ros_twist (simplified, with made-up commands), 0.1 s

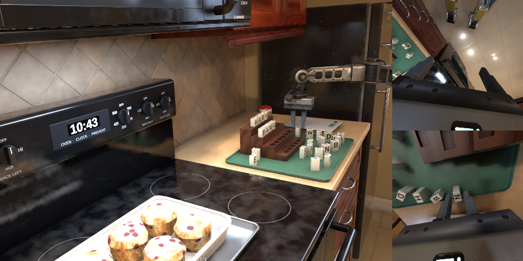R 271 -605 53, 0 0 -100, 70 -72 0, 29. L 280 -12 276, 0 0 -100, 0 100 0, 110. Camera 1006 612 470, -22 -93 -29, -97 25 -6

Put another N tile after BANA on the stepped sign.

right_twist: {linear: {x: 0.004, y: 0.000, z: -0.033}, angular: {x: 0.00, y: 0.00, z: 0.00}}
right_gripper: {position: 0.029}
left_twist: {linear: {x: 0.000, y: 0.000, z: 0.000}, angular: {x: 0.00, y: 0.00, z: 0.00}}
left_gripper: {position: 0.110}
